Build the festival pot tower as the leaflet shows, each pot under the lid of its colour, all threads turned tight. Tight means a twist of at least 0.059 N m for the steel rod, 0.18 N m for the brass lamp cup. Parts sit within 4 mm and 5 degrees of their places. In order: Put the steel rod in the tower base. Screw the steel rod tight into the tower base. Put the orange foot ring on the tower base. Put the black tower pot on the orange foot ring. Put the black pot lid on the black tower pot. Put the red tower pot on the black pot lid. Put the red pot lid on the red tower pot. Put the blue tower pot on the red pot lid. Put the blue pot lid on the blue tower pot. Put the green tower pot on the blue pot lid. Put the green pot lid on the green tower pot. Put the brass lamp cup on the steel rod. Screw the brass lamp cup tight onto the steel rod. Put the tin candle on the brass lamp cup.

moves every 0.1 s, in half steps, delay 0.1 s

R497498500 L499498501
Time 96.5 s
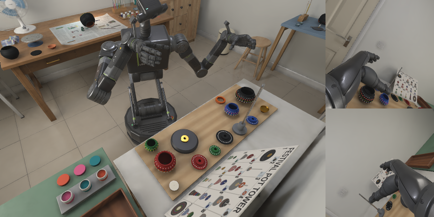C546 R501585413595502470471480406096t515488623i521606624m504606625r487607622l472604602e420642412 L615616484466508406416542534096t515512623i521394624m504394625r487393622l472396602e575693539

R497494503e510504504 L497494503
R496482504e527512512 L496484504e497486506
R496468507499500499500e539514520 L496470504499500499500e496474510
R496458507e538506530 L496458504e495462511
R497448506e536494534 L496448504e496450513
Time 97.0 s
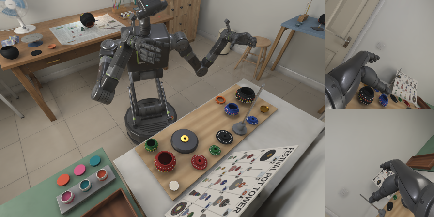C546 R501581413595501470471479406096t515488623i521606624m504606625r487607622l472604602e424644414 L615612485466507406416542533096t515512623i521394624m504394625r487393622l472396602e575690540

R496438504e538484539 L496438504e500442514
R497438503e533478537 L497438503e500442514
R497444500e524476536 L499442501e497444511
R497448500499500499500e518474534 L499446499e495448509
R496454499e512476531 L499452499e493452507
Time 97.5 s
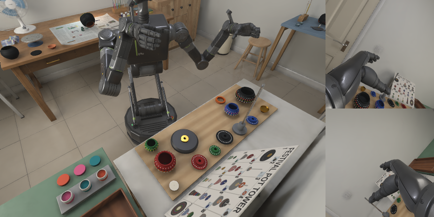C546 R501567414595501470471479407096t515488623i521606624m504606625r487607622l472604602e432640422 L615598485466507406416543533096t515512623i521394624m504394625r487393622l472396602e575677543

R497452497e513472529 L499452499e495454509
R499454499e515470528 L497452500e495452509
R499454499e515470528 L499452499e494452506
R499454499e515468528 L499452499e494454506
R497456497e516468526 L499454499e494454506
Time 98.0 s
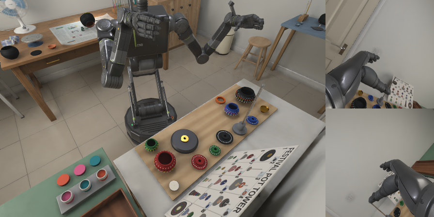C546 R501555414596501470471479407096t515488623i521606624m504606625r487607622l472604602e435632431 L615586485466507406416543533096t515512623i521394624m504394625r487393622l472396602e574663545

R497454497e519466526 L497452497e496454507
R497456497e519468526 L499454499e496454507
R497456497501500501500e520466525 L497454497e496452507
R498456496e522466526 L497454497e496452507
R498456496e522468526 L497454497e496454504
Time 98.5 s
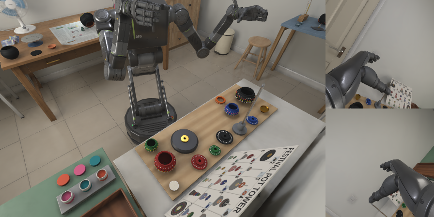C546 R501546414596502470471479407096t515488623i521606624m504606625r487607622l472604602e438625436 L615577485466507406416543533096t515512623i521394624m504394625r487393622l472396602e573654546

R500456497e526470530 L497454497e497452506
R497460497e528474535 L500458497e494454506
R497470497e526480536 L500468497e489458506
R498482496e529492533 L499480499501500501500e490474504
R498494496501502499500e526500525 L497492497e496488504
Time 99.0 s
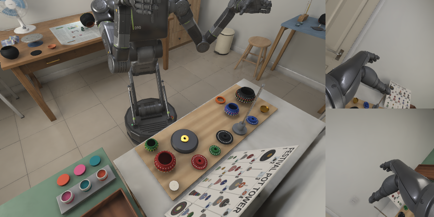C546 R501537413596502471472479406096t515488623i521606624m504606625r487607622l472604602e444619443 L615568485466507406416543533096t515512623i521394624m504394625r487393622l472396602e572643548

Re519502512
hold
hold
hold
hold
B504498504
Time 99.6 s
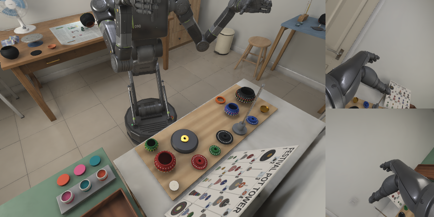C546 R502537413595502470471480407096t515488623i521606624m504606625r487607622l472604602e447619446 L615567484466508406416542534096t515512623i521394624m504394625r487393622l472396602e571642548

B513493513
B525487524
B535481534
B544477543
B552474550
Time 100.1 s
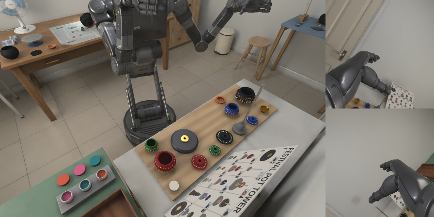C546 R507537404597502477478480405096t515488623i521606624m504606625r487607622l472604602e451619429 L615567484473508404413542527096t515512623i521394624m504394625r487393622l472396602e565642543

B558471556
B560470557
B561470558
B559472557
B554474552
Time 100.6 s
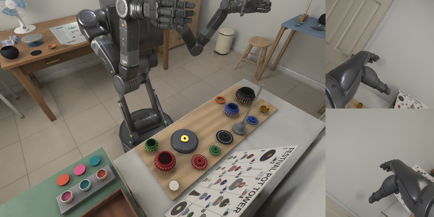C546 R522537383600501495495480402096t515488623i521606624m504606625r487607622l472604602e462619401 L614567480491508401410542511096t515512623i521394624m504394625r487393622l472396602e556642531

B547476545
B538480538
B528485528
B517491517
hold
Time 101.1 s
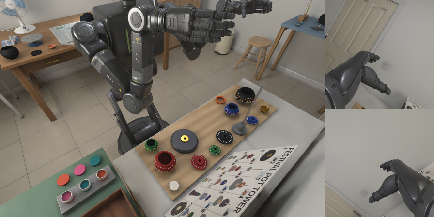C546 R539537366599502510511480403096t515488623i521606624m504606625r487607622l472604602e476619376 L615567477507508401409542497096t515512623i521394624m504394625r487393622l472396602e549642519

hold
hold
hold
hold
hold
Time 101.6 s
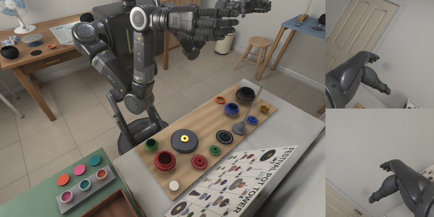C546 R540536368599502511512479403096t515488623i521606624m504606625r487607622l472604602e477619374 L614567479508507401409542496096t515512623i521394624m504394625r487393622l472396602e548642519

hold
hold
hold
hold
hold
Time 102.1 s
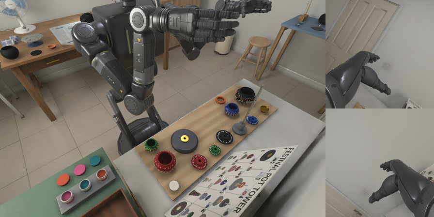C546 R540537367599502511512480403096t515488623i521606624m504606625r487607622l472604602e477619374 L614567478508508401409542496096t515512623i521394624m504394625r487393622l472396602e548642518

hold
Li499500500m500510500r500504501
Li497500500m500534493r500524499l501512505
Li495500500m501555471r501558481l505543504
Li495500500m502550457r502560455l507563481
Lm502528461r502539451l505551456
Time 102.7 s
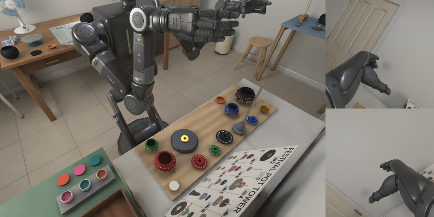C546 R540537367599502511511480403096t515488623i521606624m504606625r487607622l472604602e477619374 L614567478508508401409542496076t515512623i517395624m505448599r488449604l476438606e548642518

Lr502512467l503523457
Lm501503492
Lm500500495l500499491
Lr500499495l500499496
Lm500499497
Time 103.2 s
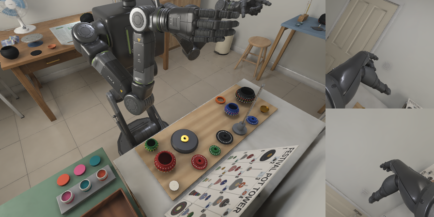C546 R540537367599502511511480403096t515488623i521606624m504606625r487607622l472604602e477619374 L614567478508508401409542496072t515512623i515395624m506457576r490461571l479461561e548642518

hold
hold
Ri499500500m500496500
Ri497500500m500476497r500484501l500495502
Ri496500500m501449480r500456492l502471507
Ri495500500m502445456r502438465l506442491
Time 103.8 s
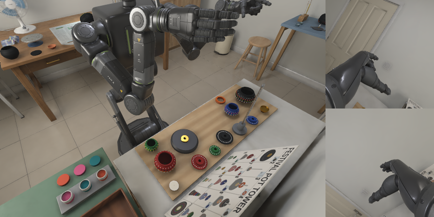C546 R540537367599502511511480403095t515488623i519606624m504591624r487598623l472601604e477619374 L614567478508508401409542496072t515512623i515395624m506456574r490460566l478461560e548642518

Rm502465456r503451448l507441464
Rm501487472r503477457l505466455
Rr501496479l501493467
Rm500499495l500501486
Rr500501496l501500495
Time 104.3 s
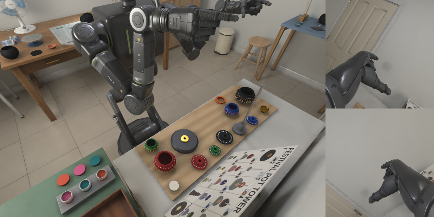C546 R540537367599502511511480403072t515488623i515605624m506544578r490539570l478539563e477619374 L614567478508508401409542496072t515512623i515395624m506456574r490460566l478461560e548642518

Rl500499497
Rr500500498
Rr500500499l500500499
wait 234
L498498496
L498498490500502500500
L501498482500506500500
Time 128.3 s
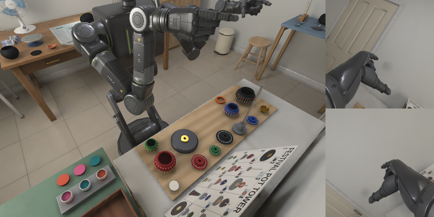C546 R540537367599502511511480403072t515488623i515605624m506544574r490540566l479539559e477619374 L614567478508508401409542496072t515512623i515395624m506456574r490460566l478461560e548642518

L501500470500508503500e514498486
L502500460500510503500e519498480
L500500448502514504500e522498474
L500498436502518504500e528496474
L497496428503520506500e532492470
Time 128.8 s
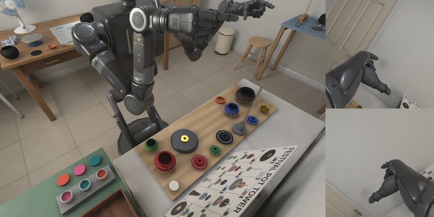C546 R540537367599502511511480403072t515488623i515605624m506544574r490540566l479539559e477619374 L614568469499508400408540504072t515512623i515395624m506456574r490460566l478461560e551641515

L494494417503522506500e534492464
L489492410504524504500e537488461
L485490400507528504500e541484457
L479490394509530503500e544480454
L472486390513530501500e545476449
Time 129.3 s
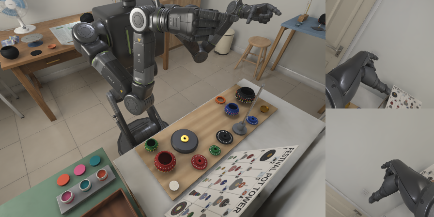C546 R540537366599502511511480403072t515488623i515605624m506544574r490540566l479539559e477619374 L612567448478511403410536525072t515512623i515395624m506456574r490460566l478461560e560639506

L465486386514530500500e545472449
L456482384517530500500e548466449
L448484384520530497500e548462449
L442484387524528495500e548456446
L438486391525528494500e547450448
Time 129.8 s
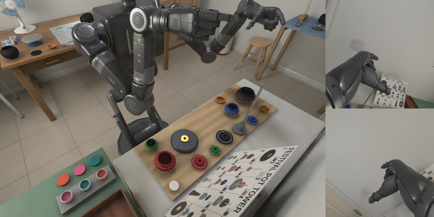C546 R540537366599502511511480403072t515488623i515605624m506544574r490540566l479539559e477619374 L601564422455524414420531551072t515512623i515395624m506456574r490460566l478461560e571632494

L434488396528526491500e544444451
L434492401531524488500e544440454
L434498410532520486500e541436457
L436504420535516484500e537434461
L439508428535512481500e533430465
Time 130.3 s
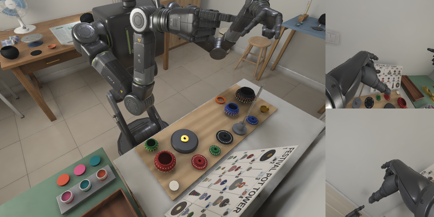C546 R540537366599502511511480403072t515488623i515605624m506544574r490540566l479539559e477619374 L585564398442548434435521573072t515512623i515395624m506456574r490460566l478461560e582618482

L446512438536508479500e530428468
L455518446536504479500e528428471
L465520456538500478500e525426477
L474522464536496476500e522424482
L484524474536494476500e518426487
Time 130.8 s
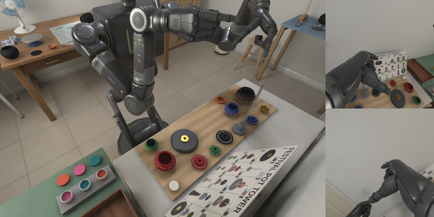C546 R540537366599502511511480403072t515488623i515605624m506544574r490540566l479539559e477619374 L575570385452577458441507581072t515512623i515395624m506456574r490460566l478461560e590597473

L494526480533490477500e514430491
L505522489532488475500e511430494
L513522495531486477500e508432497
L520518502529484478500e507436504
L524516506526482478500e504440504
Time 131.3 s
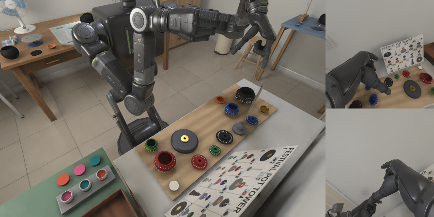C546 R540537366599502511511480403072t515488623i515605624m506544574r490540566l479539559e477619374 L577577383469592475435498576072t515512623i515395624m506456574r490460566l478461560e592584471

L530512512525482477500e503444508
L530510515522482480500e500450503
L532506516519482480500e500454508
L530504518517482483500e499460504
L532500519515484484500e500464508
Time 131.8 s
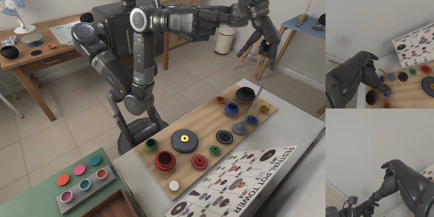C546 R540537366599502511511480403072t515488623i515605624m506544574r490540566l479539559e477619375 L585580386488599490424497565072t515512623i515395624m506456574r490460566l478461560e593571473

L529500519512484487500e497468509
L523498516510486490500e499476510
L517498514508490491500e499482507
L513496512507492493500e499484507
L509496508506494494500
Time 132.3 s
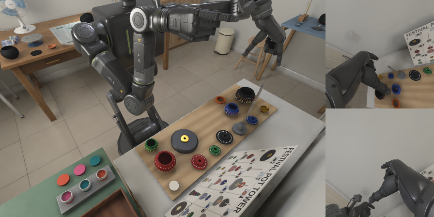C546 R540537366599502511512480403072t515488623i515605624m506544574r490540566l479539559e477619374 L592580390498600498417499556072t515512623i515395624m506456574r490460566l478461560e592564475

L503498506
hold
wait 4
L494496500
L493494499
hold
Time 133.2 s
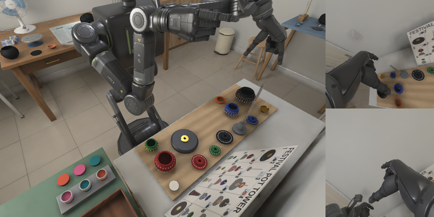C546 R540537366599502511512480403072t515488623i515605624m506544574r490540566l479539559e477619374 L594580391500600500416500554072t515512623i515395624m506456574r490460566l478461560e592563475

hold
hold
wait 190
R486512492502504504500t500503501i500497501e483504481 L501508496t500496501i500510502
R473530482503506506500e458508463 L508522488t500490502i500515502
R454552467506512511500i500498501e426514438 L516542477t500489501i500516501
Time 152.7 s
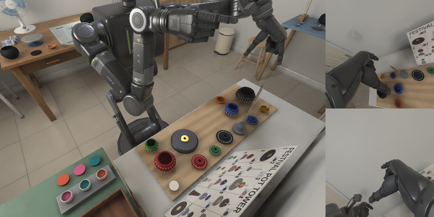C546 R538539365600503509510481402069t515490624i515603624m506544574r490540566l479539559e474619371 L594582391500600500416500554063t515508624i515403626m506456574r490460566l478461560e592563474

R442568456507514515500e399512423 L520554467t500487500i500512500
R434580448509518517500e389516433 L523560464t500490500i500511500
R431584448509518520500e401528461 L523556467t500489500i500512500
R431586448509520520500e415540488 L519542477t500488500i500512500
R432586449509520520500e419542501 L514528486t500489500i500512500
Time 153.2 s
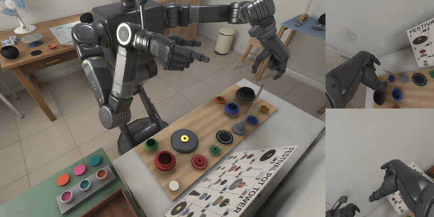C546 R525557354599515497499488401068t515491624i515603625m506544574r490540566l479539559e454623360 L599594383500600501416499554039t515492625i515421626m506456574r490460566l478461560e592568472

R431586448509520520500 L506514494t500490500i500511500
R431586448509518520500 L500504497t500491500i500506500
R431586445510518521500 Lt500490500i500504500
R432586446510520521500e411532518 Lt500500499i500503499
R432586446509520520500e410528522 Lt500495499i501508498m500500499r500500498l500500499
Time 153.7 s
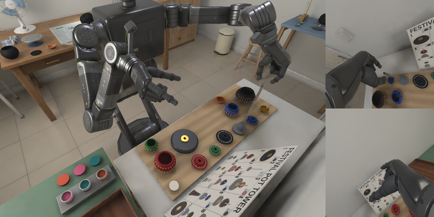C546 R507580339593533483483495401068t515491624i515603625m506544574r490540566l479539559e430635363 L601597382500600500416500554017t515477625i515434626m506456574r490460566l478461560e592570471

R432588446509520520500e409526526 Lt500497500i499500500m499500500r500500499l501500500
R432586446510520518500e414522529 Lt500495500i500503500
R434586445510522518500e417516532 Lt501490498i501507498m500500498r500500498l500500498
R434586445509522520500 Lt499500500i500499500m500500501r500500501l500501500
R434588445509520520500 Lt499501501i499495501m500500501r500500501
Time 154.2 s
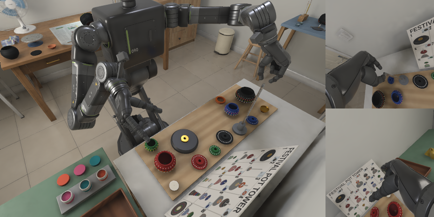C546 R492600327584547472469499405068t515491624i515603625m506544574r490540566l479539559e413640369 L601597382500600500416500554007t516470623i516441624m506456573r490460565l479461558e592570471

R434586448509520520500 Lt499503501l500500501
R434586448509520520500
R438582449509520520500e450498524
R444576452509518517500
R455558463507514513500
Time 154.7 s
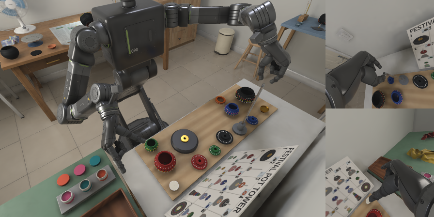C546 R476622314570562464454500411068t515491624i515603625m506544574r490540566l479539559e398641377 L601597382500600500416500554012t515472624i515434626m506456575r490460566l478461559e592570471

R468538475504510510500
R483518489
R494506497
hold
hold
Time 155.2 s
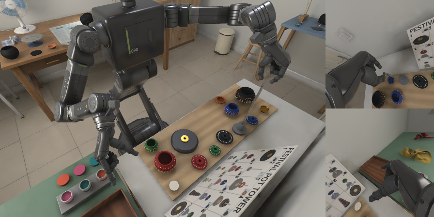C546 R471629309564567462449500414068t515491624i515603625m506544574r490540566l479539559e393641379 L601597382500600500416500554012t515472624i515434626m506456575r490460566l478461559e592570471

hold
hold
R500496503 L501498501
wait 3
L499514504t500503500i500497500
L497528506
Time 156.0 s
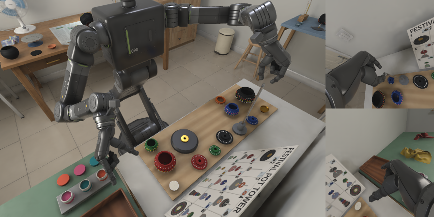C546 R471629310564567462449500414068t515491624i515603625m506544574r490540566l479539559e394641379 L601597382500600500416500554012t515472624i515434626m506456575r490460566l478461559e592570471

L497538506t500503500i500497500
L499536504
L499534504
L499528501
L499516501
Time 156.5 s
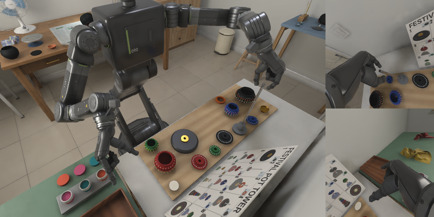C546 R471629310564567462449500414068t515491624i515603625m506544574r490540566l479539559e394641379 L601606382500600500416500554017t515475624i515431626m506456575r490460566l478461559e593574472

hold
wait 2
L499498501t500495500i500505500
hold
Lt500495500i500506500
Lt500496500i500506500
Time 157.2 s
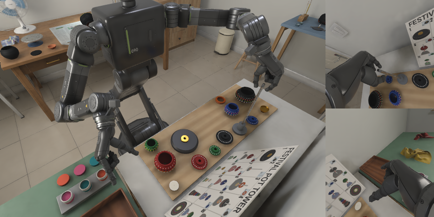C546 R471629310564567462449500414068t515491624i515603625m506544574r490540566l479539559e394641379 L601607382500600500416500554011t515472624i515435626m506456574r490460566l478461559e593575473

Lt500497500i500506500
Lt500497500i500506500
Lt500496500i501506500
Lt500496500i501506500
Lt500496500i501506499
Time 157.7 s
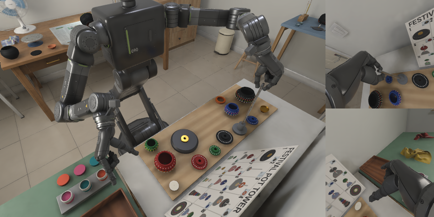C546 R471629310564567462449500414068t515491624i515603625m506544574r490540566l479539559e394641379 L601607382500600500416500554003t515467624i516443626m506456574r490460566l478461559e593575473

Lt500498500i500504499
Lt501493498i501508497m500500498r500500498l501500499
Lt501488496i502512495m500500497r500500497l501500497
Lt501487495i502513495
Lt501486495i502514495m500500497r500500497
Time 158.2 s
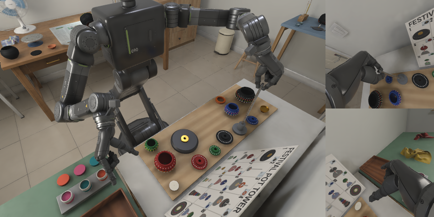C546 R471629310564567462449500414068t515491624i515603625m506544574r490540566l479539559e394641379 L601608382500600500416500554000t515466624i516446625m506456572r490460564l479461557e593575473

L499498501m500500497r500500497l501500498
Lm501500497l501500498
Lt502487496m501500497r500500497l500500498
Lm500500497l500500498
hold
